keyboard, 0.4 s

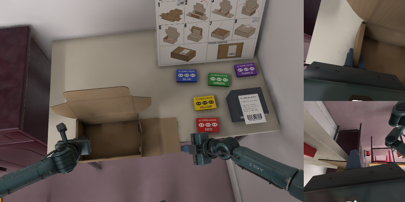R 107 947 193, -61 78 16, 9 26 -96, 0. L -281 906 223, -6 85 52, 99 1 10, 9. Base. Camera 1709, -1 92 38, 100 1 0

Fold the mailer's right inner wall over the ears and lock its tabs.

R> a8 r46 w1 i6 q7 l1 L> x3
